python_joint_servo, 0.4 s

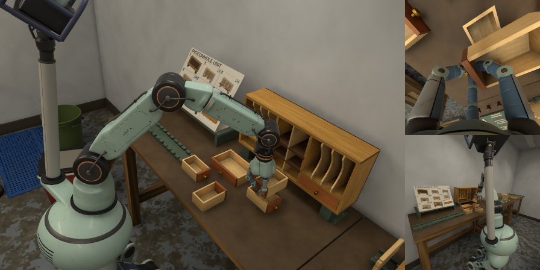R joints 49 31 80 10 61 17, 373 -430 111, 5 -1 -100, 34 -94 3, 10, tips 0 -11 146, 12 7 146, -12 7 146. Torso joints 230. Base. Camera -446 -824 943, 63 53 -57, 67 -74 6
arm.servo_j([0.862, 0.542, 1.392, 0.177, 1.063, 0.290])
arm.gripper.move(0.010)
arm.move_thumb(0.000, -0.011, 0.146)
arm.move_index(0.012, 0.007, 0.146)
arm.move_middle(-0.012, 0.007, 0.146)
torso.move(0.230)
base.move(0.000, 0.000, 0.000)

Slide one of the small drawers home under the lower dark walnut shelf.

arm.servo_j([0.853, 0.568, 1.343, 0.173, 1.085, 0.313])
arm.gripper.move(0.000)
arm.move_thumb(0.000, 0.004, 0.137)
arm.move_index(-0.010, -0.006, 0.131)
arm.move_middle(0.010, -0.003, 0.132)
